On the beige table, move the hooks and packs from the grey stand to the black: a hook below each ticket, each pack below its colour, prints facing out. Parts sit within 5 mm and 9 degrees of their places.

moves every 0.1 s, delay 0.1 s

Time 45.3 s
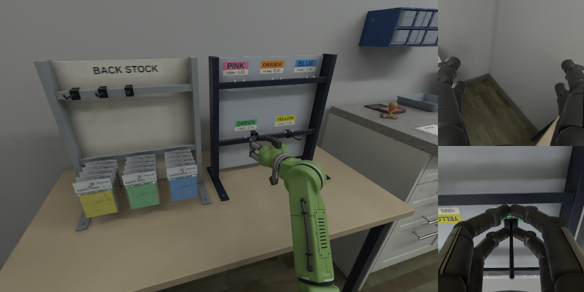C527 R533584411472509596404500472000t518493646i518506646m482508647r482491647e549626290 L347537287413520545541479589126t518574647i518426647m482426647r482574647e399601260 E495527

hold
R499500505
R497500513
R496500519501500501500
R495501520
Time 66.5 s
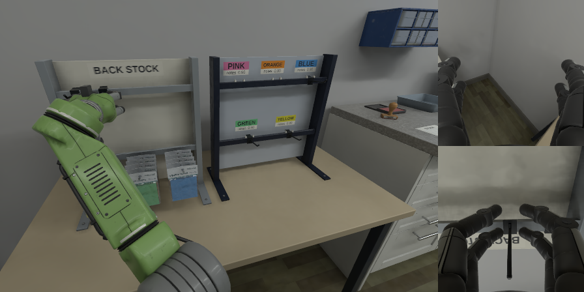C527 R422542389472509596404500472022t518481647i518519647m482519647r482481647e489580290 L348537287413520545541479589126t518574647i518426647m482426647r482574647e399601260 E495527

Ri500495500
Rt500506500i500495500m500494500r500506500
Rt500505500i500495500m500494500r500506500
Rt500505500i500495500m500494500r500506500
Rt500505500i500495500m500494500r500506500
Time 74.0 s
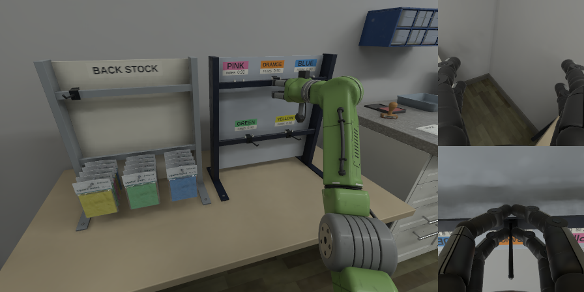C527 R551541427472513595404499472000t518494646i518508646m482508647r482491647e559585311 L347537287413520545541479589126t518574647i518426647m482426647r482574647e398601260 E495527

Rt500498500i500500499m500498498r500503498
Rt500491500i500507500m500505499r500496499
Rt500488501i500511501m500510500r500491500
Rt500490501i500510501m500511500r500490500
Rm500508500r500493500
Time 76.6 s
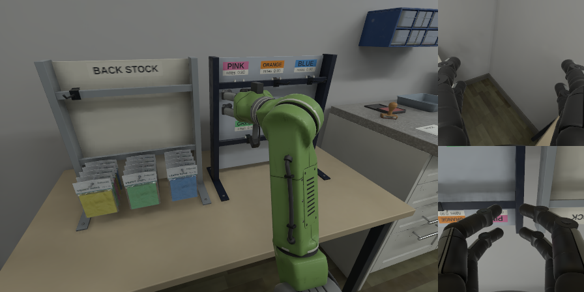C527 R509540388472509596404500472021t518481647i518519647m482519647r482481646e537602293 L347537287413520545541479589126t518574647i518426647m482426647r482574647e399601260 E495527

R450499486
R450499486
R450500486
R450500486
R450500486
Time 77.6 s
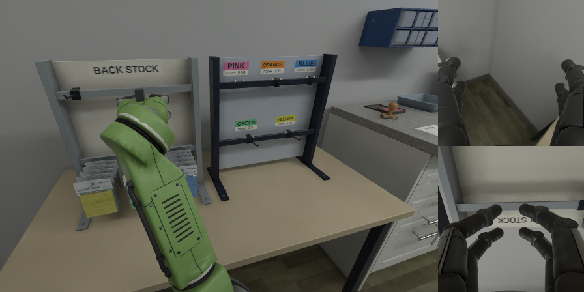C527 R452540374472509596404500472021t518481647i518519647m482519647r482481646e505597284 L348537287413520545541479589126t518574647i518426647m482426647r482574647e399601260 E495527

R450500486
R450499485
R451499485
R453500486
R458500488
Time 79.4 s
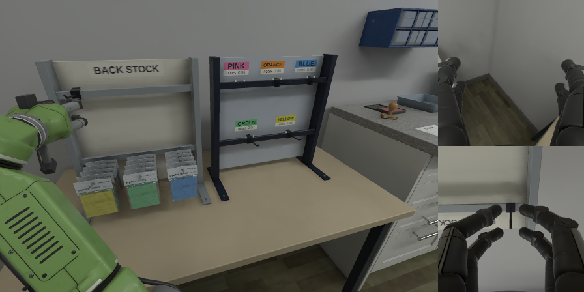C527 R412540363472509596404500472021t518481647i518519647m482519647r482481646e483583276 L348537287413520545541479589126t518574647i518426647m482426647r482574647e399601260 E495527

R498500512
R496500520
R494501526
R494501527
R494501524
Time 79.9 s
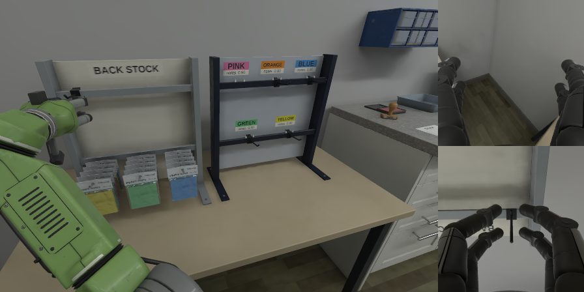C527 R409541375472509596404500472021t518481647i518519647m482519647r482481646e483577281 L348537287413520545541479589126t518574647i518426647m482426647r482574647e399601260 E495527

R495500521
R495499517
R497499512
R499499508
R500499503
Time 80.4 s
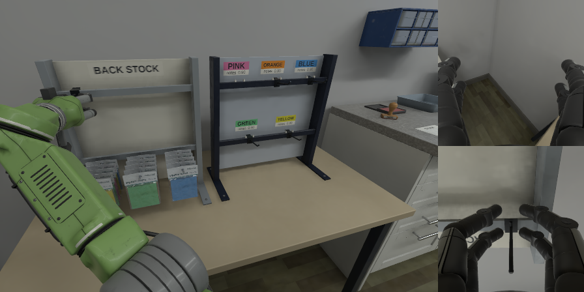C527 R406542384472509596404500472021t518481647i518519647m482519647r482481646e482570286 L348537287413520545541479589126t518574647i518426647m482426647r482574647e399601260 E495527

hold
hold
Rt500504500i500497500m500497500r500503500
Rt500506500i500495500m500495500r500505500
Rt500506500i500495500m500495500
Rt500506500i500495500m500495500r500505500
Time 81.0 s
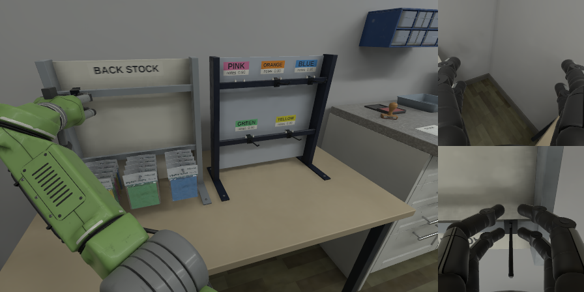C527 R406542384472509596404500472014t518486647i518516647m482516647r482484647e482570286 L348537287413520545541479589126t518574647i518426647m482426647r482574647e399601260 E495527

Rt500506500i500495500m500495500r500505500
Rt500506500i500495500m500495500r500505500
Rt500506500i500495500m500494500r500505500
Ri500495500m500494500r500505500
Ri500495500m500495500r500505500
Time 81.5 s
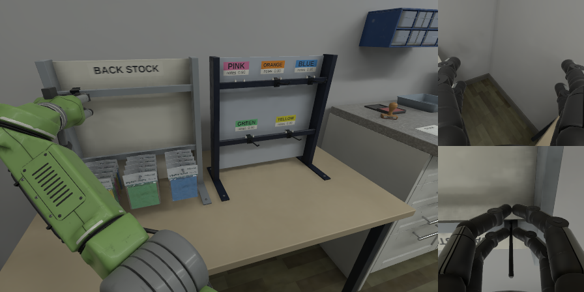C527 R406542384472509596404500472000t518495647i518509647m482508647r482490647e482570286 L348537287413520545541479589126t518574647i518426647m482426647r482574647e399601260 E495527

Rt500503498i500495498m500495498r500505498
Rt500504498i500495497m500495497r500505497
R502499500t500504498
Rm500495497
hold
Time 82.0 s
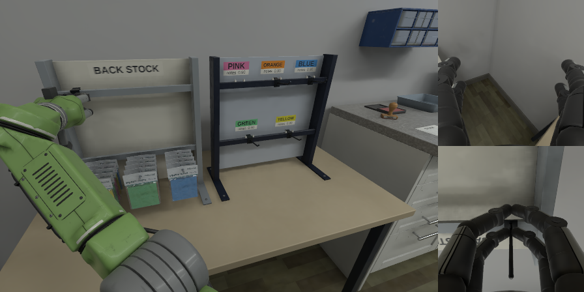C527 R406542384472509596404500472000t518495647i518508647m482508647r482491646e482570286 L348537287413520545541479589126t518574647i518426647m482426647r482574647e399601260 E495527

R501498498
R501492498
R501485499
R502480498
R504479494
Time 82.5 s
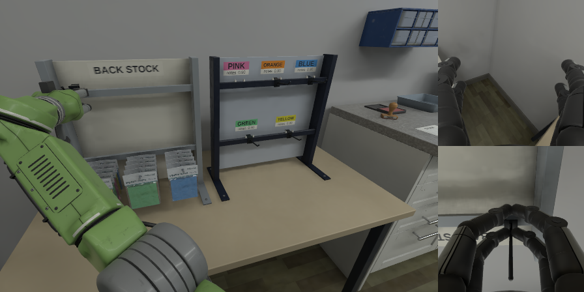C527 R406536384472509596404500472000t518495647i518508647m482508646r482491646e482564286 L348537287413520545541479589126t518574647i518426647m482426647r482574647e399601260 E495527

R507485482
R511491470t500503498i500496498
R521497466
R533498469
R543499486
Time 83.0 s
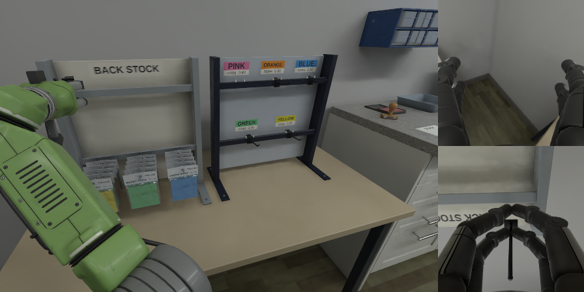C527 R415532371471509595404500471000t518495646i518508646m482508646r482491646e485575280 L348537287413520545541479589126t518574647i518426647m482426647r482574647e399601260 E495527

R550499504
R553500514
R553500516
R552499515t500502499
R551498514
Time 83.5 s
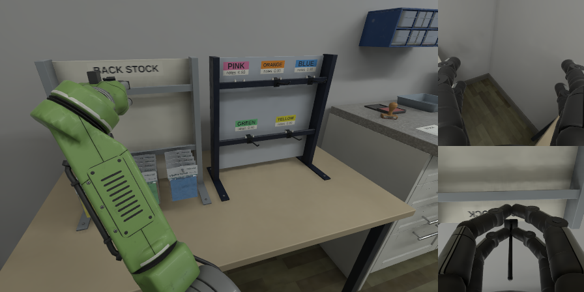C527 R439532375471509595404500471000t518495646i518508646m482508646r482491646e495584283 L348537287413520545541479589126t518574647i518426647m482426647r482574647e399601260 E495527

R551499514
R552500514i500497498
R551499514
R551498514
R551499514
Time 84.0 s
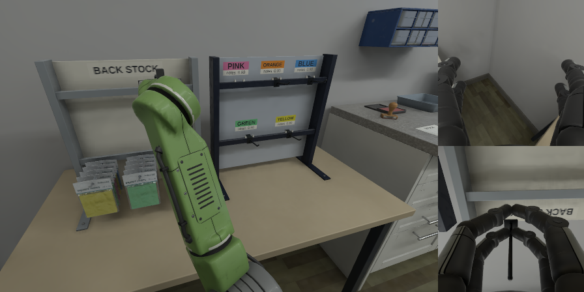C527 R466532383472509595404500471000t518495646i518508646m482508646r482491646e509590289 L348537287413520545541479589126t518574647i518426647m482426647r482574647e399601260 E495527

R551499514
R551499514
R551499514i500496499
R551499514
R550499514
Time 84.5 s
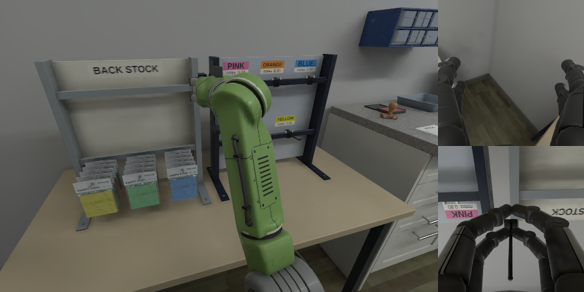C527 R496532392472509596404500472000t518495646i518508646m482508646r482491646e528592295 L348537287413520545541479589126t518574647i518426647m482426647r482574647e399601260 E495527

R548499515
R544500517
R538500521
R531500524
R522501521
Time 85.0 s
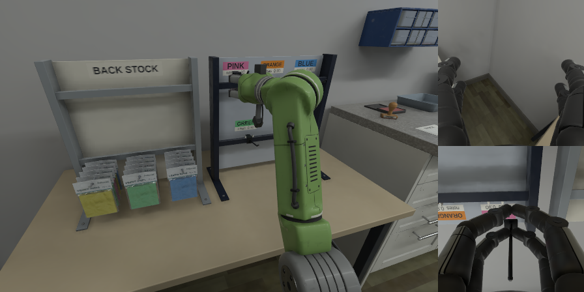C527 R517532402472509596404500472000t518495646i518508646m482508646r482491646e539591299 L347537287413520545541479589126t518574647i518426647m482426647r482574647e399601260 E495527

R514500514
R507499506
hold
hold
hold
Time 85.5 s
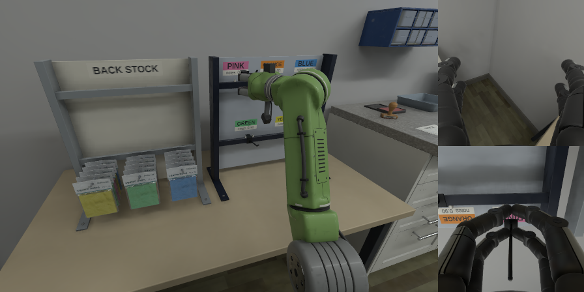C527 R522532407472509596404500472000t518495646i518508646m482508646r482491646e543589302 L348537287413520545541479589126t518574647i518426647m482426647r482574647e399601260 E495527

hold
hold
hold
R500500499
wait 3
R500499505
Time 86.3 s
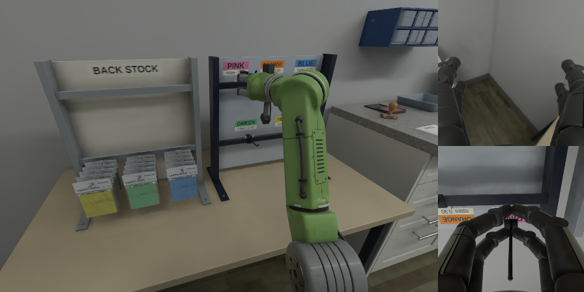C527 R521533407472509596404500472000t518495646i518508646m482508646r482491646e543589302 L347537287413520545541479589126t518574647i518426647m482426647r482574647e399601260 E495527

R497500512501501500500
R495500518502501501500
R495501520
R497505515501501501500
R499509507
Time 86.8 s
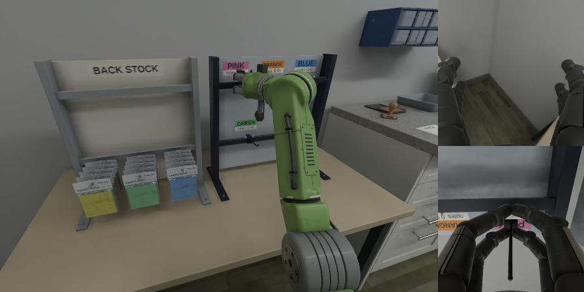C527 R519534417473507596404500473000t518495646i518508646m482508646r482491646e541587306 L348537287413520545541479589126t518574647i518426647m482426647r482574647e399601260 E495527

R500512502
R501513500
R501513499
R501512499
R501506499
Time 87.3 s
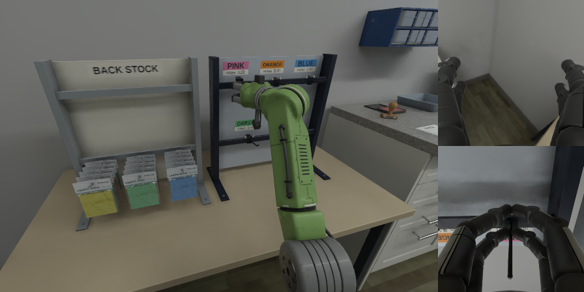C527 R518541417473507596404499473000t518495646i518508646m482508646r482491646e541593305 L347537287413520545541479589126t518574647i518426647m482426647r482574647e399601260 E495527

Ri500497499
Rt500498500i500500499m500499499r500501499
Rt500490500i500507500m500506500r500495500
Rt500486500i500511500m500510500r500491500
Ri500511501m500510500r500491500
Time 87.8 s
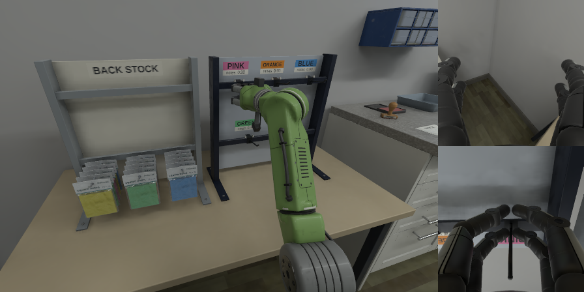C527 R519542417473507596404499473006t518489646i518511646m482510646r482489646e541593305 L348537287413520545541479589126t518574647i518426647m482426647r482574647e399601260 E495527

hold
Ri500503500
Ri500500501
Ri500499500
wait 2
R503499491
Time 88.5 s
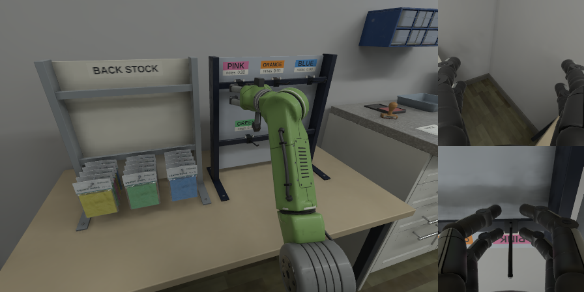C527 R519542417473507596404499473022t518481646i518519647m482519646r482481646e541593305 L348537287413520545541479589126t518574647i518426647m482426647r482574647e399601260 E495527

R506498483
R509497472499499499500
R512496464
R514495458499499500500
R513497457t500497500i500504500m500504500r500496500
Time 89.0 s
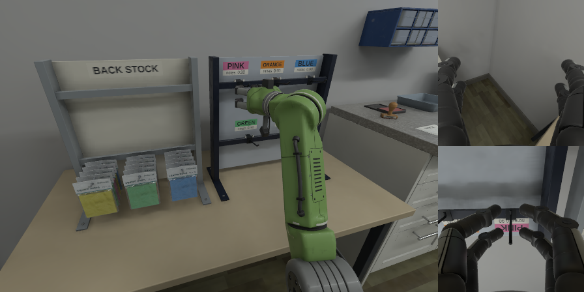C527 R522541404473508596404500473022t518481646i518519647m482519646r482481646e543597299 L347537287413520545541479589126t518574647i518426647m482426647r482574647e399601260 E495527

R507502462498499503500t500491500i500509500m500509500r500491500
R501507470497500508500t500486500i500514500m500514500r500486500
R495511479496500512500t500484500i500517500m500517500r500483500
R490514486495500515500t500483500i500518500m500518500r500482500
R488516489495501517500t500483500i500519500m500519500r500482500
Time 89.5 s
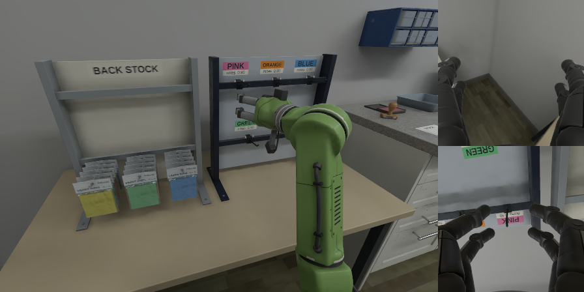C527 R522545387471508595405482473060t518461646i518537647m482538647r482462647e544605288 L347537287413520545541479589126t518574647i518426647m482426647r482574647e399601260 E495527

R487518490496501518500t500483500i500519500m500519500r500482500
R487517489496501518500t500483500i500519500m500518500r500482500
R487517489495500517500t500485501i500518500m500518500r500481500
R487517489496500517500t500486501i500516500m500516500r500483500
R488518489496501517500t500491500i500510499
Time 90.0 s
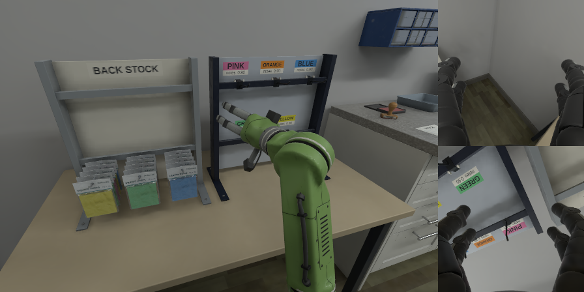C527 R515554382470506595416450477116t518435647i518567647m482567647r482433647e541614279 L347537287413520545541479589126t518574647i518426647m482426647r482574647e399601260 E495527

R487518489495501517500t500492499
R487517489496500517500t500496499
R487517489496500517500t500499500
R487518488496501517500t500501500
R487518488496501517500
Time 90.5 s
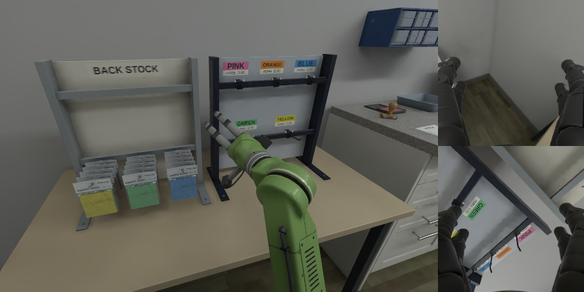C527 R507564376470504595437424483126t518428647i518571646m482571647r482428647e539622270 L347537287413520545541479589126t518574647i518426647m482426647r482574647e399601260 E495527

R488517489496501517500
R488517489496500517500
R487517489496500517500
R488516490495501517500
R489514491495501517500
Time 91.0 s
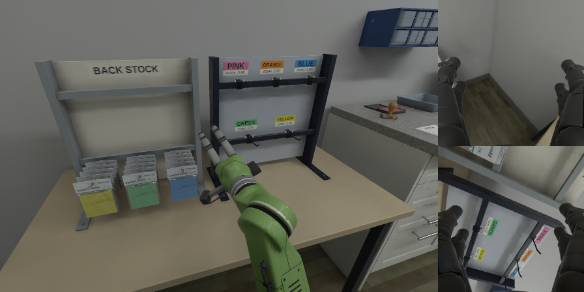C527 R500574370471502596465407491126t518428647i518571646m482571647r482428647e539628262 L348537287413520545541479589126t518574647i518426647m482426647r482574647e399601260 E495527

R490513492496501517500
R491512492496501518500
R491511493496500518500
R491513493496500516500
R484520489498500510500
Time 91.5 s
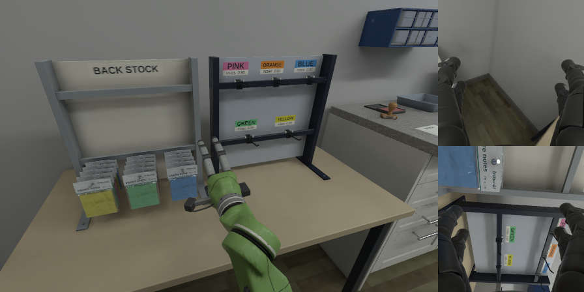C527 R494580367471501596494400499126t518428647i518571646m482571647r482428647e540632258 L348537287413520545541479589126t518574647i518426647m482426647r482574647e399601260 E495527

R476529485
R473533484
R474532485500500500500
R480524489
R487515493
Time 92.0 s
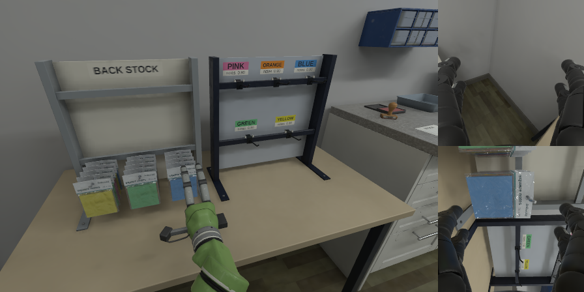C527 R481597359472500596500400500126t518428647i518571646m482571647r482428647e541639251 L348537287413520545541479589126t518574647i518426647m482426647r482574647e399601260 E495527

R494507496
hold
hold
hold
hold
R499500507
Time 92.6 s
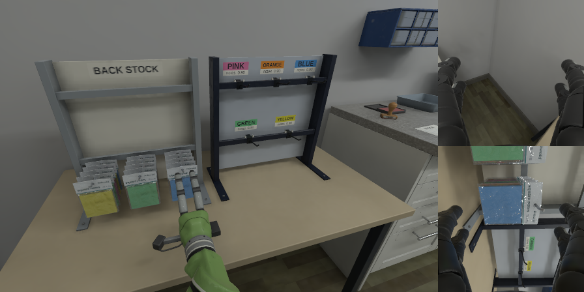C527 R479599358472500596500400500126t518428647i518571646m482571647r482428647e541640250 L348537287413520545541479589126t518574647i518426647m482426647r482574647e399601260 E495527

R496500516
R493500525
R492500530
R494500526
R496499518
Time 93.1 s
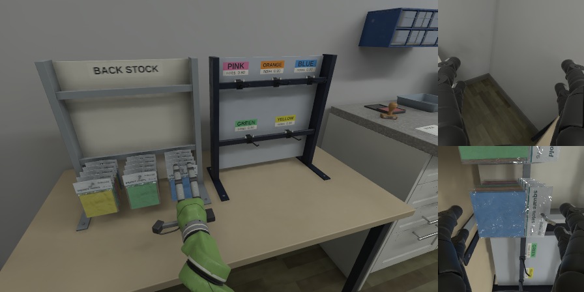C527 R475599371472500596500400500126t518428647i518571646m482571647r482428647e535638259 L348537287413520545541479589126t518574647i518426647m482426647r482574647e399601260 E495527

R498499509
hold
hold
Rt500503500i500497500m500498500r500502500
Rt500505500i500494500m500492500r500508500
R501499500m500496500r500509500
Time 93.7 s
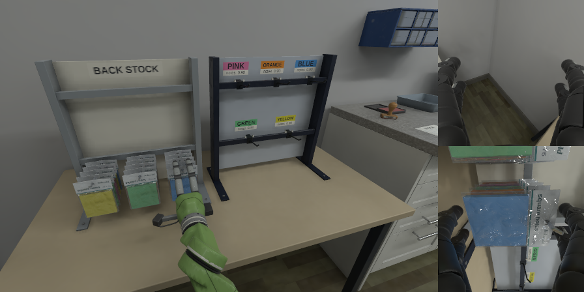C527 R474599374472500596500400500120t518431647i518568647m482568647r482432647e533637261 L348537287413520545541479589126t518574647i518426647m482426647r482574647e399601260 E495527

Rt500504500i500495500m500496499r500504499
Ri500500501m500502500r500498500
Rt500502500i500500501m500502500r500498500
Rt500499500i500495501m500495501r500505501
Rt500505501i500486502m500486502r500514502
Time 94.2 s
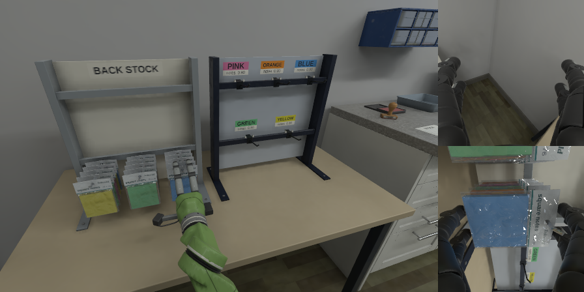C527 R474599374472500596500400500116t518435647i518567647m482567647r482434647e533637261 L348537287413520545541479589126t518574647i518426647m482426647r482574647e399601260 E495527

Rt500511503i500478503m500479503r500521503
Rt500513503i500477503m500478503r500523503
Rr500523502
Rr500522502
hold
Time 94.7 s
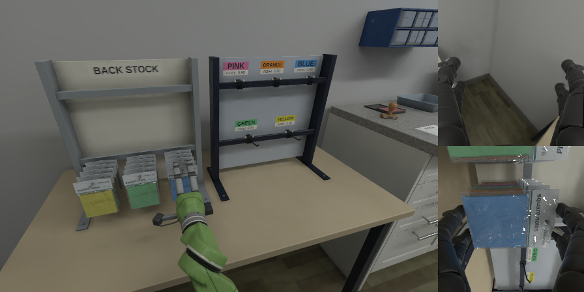C527 R474599374472500596500400500112t518436648i518564647m482564647r482437647e533637261 L348537287413520545541479589126t518574647i518426647m482426647r482574647e399601260 E495527

hold
R502498495
R503497490
R505493483
R509490477
R516488474
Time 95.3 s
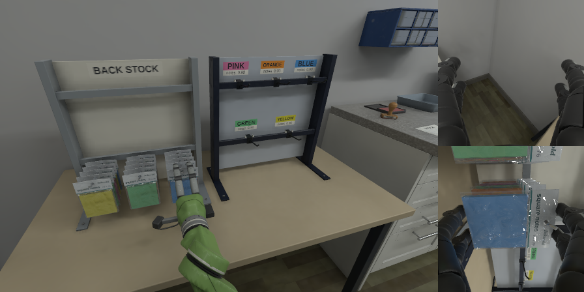C527 R476597369472500596500400500112t518436648i518564647m482564647r482437647e536638257 L348537287413520545541479589126t518574647i518426647m482426647r482574647e399601260 E495527

R525486476
R537483492
R546480510500499500500
R549479518
R550479519
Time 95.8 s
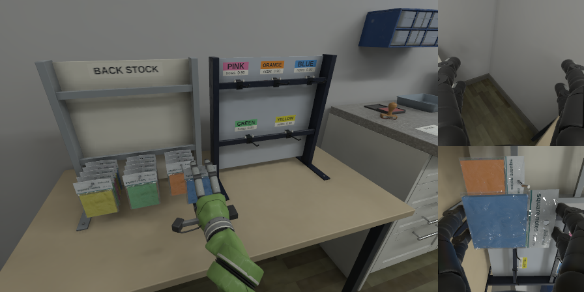C527 R494589365470501595500400501112t518436648i518564647m482564647r482437647e543635253 L348537287413520545541479589126t518574647i518426647m482426647r482574647e399601261 E495527

R549479519
R549479519
R549480519
R549481519
R549480519
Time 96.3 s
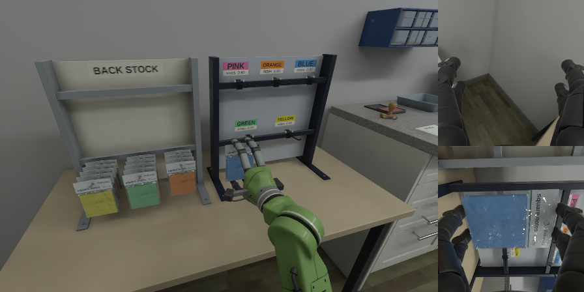C527 R520578376470500595500400500112t518436648i518564647m482564647r482437647e546630262 L347537287413520545541479589126t518574647i518426647m482426647r482574647e399601260 E495527

R549479518
R549480518
R549480519
R549480519
R549480518
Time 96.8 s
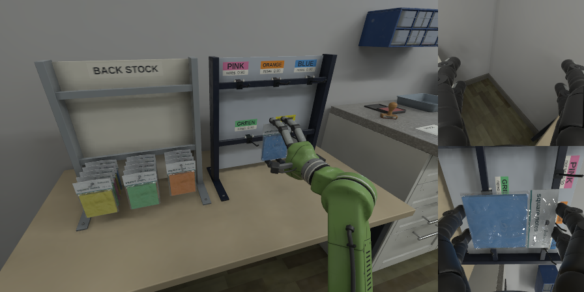C527 R547567387470500595500400500112t518436648i518564647m482564647r482437647e556621276 L347537287413520545541479589126t518574647i518426647m482426647r482574647e399601260 E495527

R549480518
R549480518
R549480518
R549480519
R549480519
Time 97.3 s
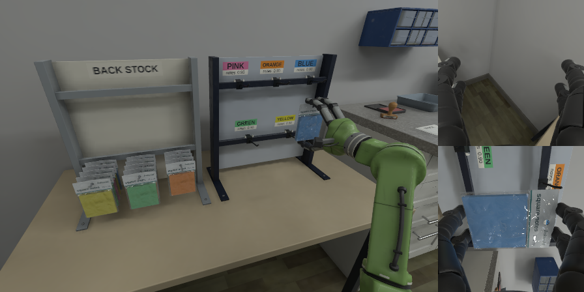C527 R573557397470501595500400501112t518436648i518564647m482564647r482437647e570608288 L347537287413520545541479589126t518574647i518426647m482426647r482574647e398601260 E495527

R548480518
R545481517
R541483516e525476517 Le502500501
R532487512
R521491508
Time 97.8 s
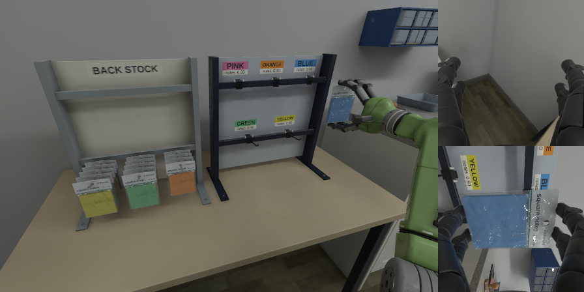C527 R598547407470501595500400501112t518436648i518564647m482564647r482437647e585593297 L347537287413520545541479589126t518574647i518426647m482426647r482574647e398601260 E495527

R509496503
hold
hold
hold
hold
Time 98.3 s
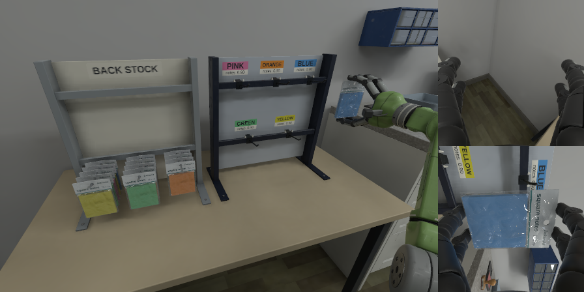C527 R601546409470500596500400500112t518436648i518564647m482564647r482437647e586592298 L347537287413520545541479589126t518574647i518426647m482426647r482574647e399601260 E495527

Rt500511501i500477502m500478502r500523502
R499499500
hold
R499499499
Ri500479503m500481503
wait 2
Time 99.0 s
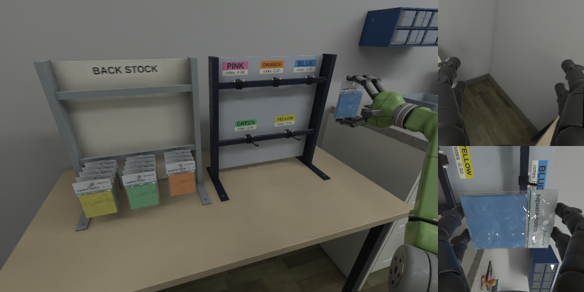C527 R601546409471500596500400500112t518435647i518563647m482563647r482436647e585592298 L347537287413520545541479589126t518574647i518426647m482426647r482574647e399601260 E495527

R493499503
R485498508500499500500
R477498513500498501500
R473498517501498501500
R478498518501498500500
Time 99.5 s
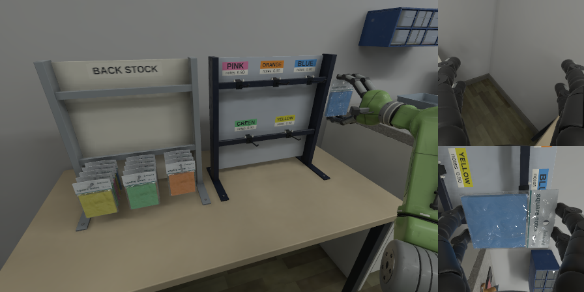C527 R592545415468500595501400500112t518435647i518563647m482563647r482436647e582591301 L347537287413520545541479589126t518574647i518426647m482426647r482574647e399601260 E495527

R486498516500499500500
R492499515
R494499515
R496501513
R496503511
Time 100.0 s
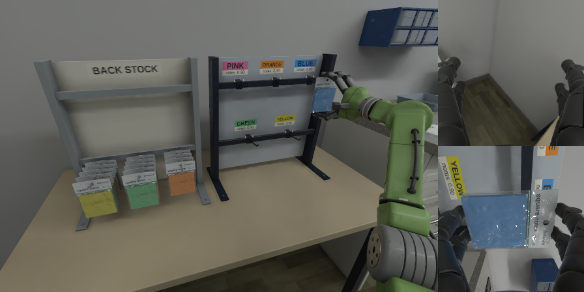C527 R587545424467500594501400500112t518435647i518563647m482563647r482436647e579587306 L347537287413520545541479589126t518574647i518426647m482426647r482574647e399601260 E495527

R496505509
R497505509
R496504514
R494502519
R493502519
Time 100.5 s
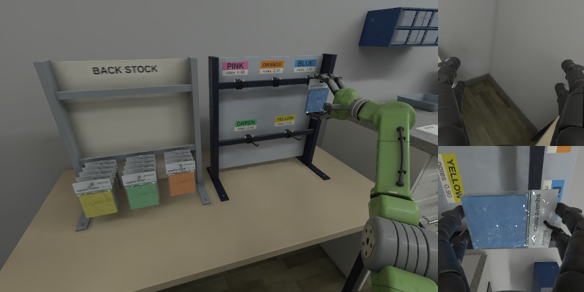C527 R585548432467500594501400500112t518435647i518563647m482563647r482436647e578585310 L347537287413520545541479589126t518574647i518426647m482426647r482574647e398601260 E495527

R495502515t500509502i500484503m500485503r500518503
R498501508t500503500i500495501m500495501r500506501
Rt500499500i500501500m500501500r500499500
Rt500499500i500501500m500501500r500499500
Rt500498500i500501500m500501500r500499500
Rt500498500i500502500m500502500r500498500
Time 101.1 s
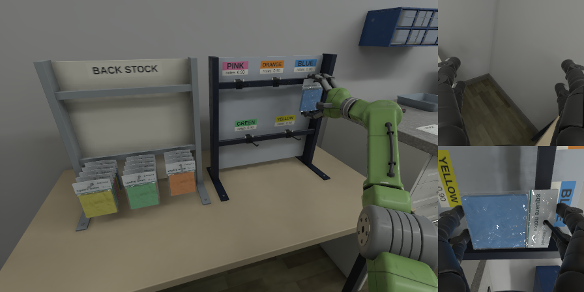C527 R583549436467500595501400500118t518432646i518566647m482566647r482433646e577582313 L347537286413520545541479589126t518574647i518426647m482426647r482574647e399601260 E495527

Rt500495500i500505500m500505500r500495500
Rt500496500r500495500
Rt500498500i500503500m500503500
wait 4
R502499492
R505498483
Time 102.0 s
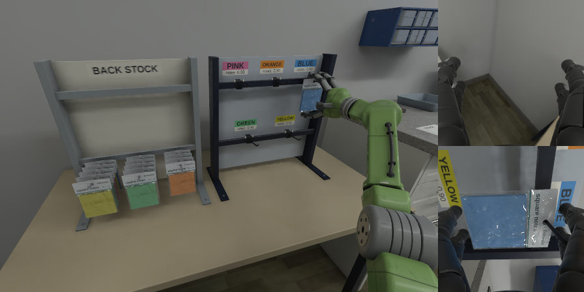C527 R583549436467500595501400500126t518428646i518571647m482571647r482428646e577583312 L347537287413520545541479589126t518574647i518426647m482426647r482574647e399601260 E495527

R508498472
R511498463
R513498458
R511498456
R498503457
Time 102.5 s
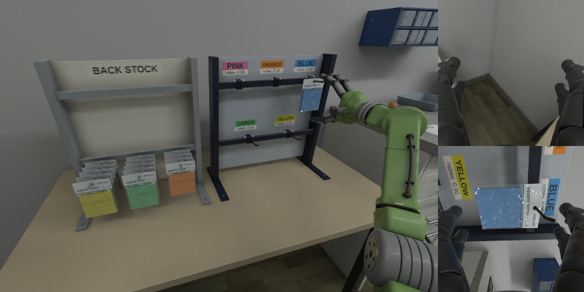C527 R588548421468500595501400500126t518428646i518571647m482571647r482428646e579591304 L347537287413520545541479589126t518574647i518426647m482426647r482574647e399601260 E495527

R483508460
R468512467
R458515475500500500500
R454516479
R453516479
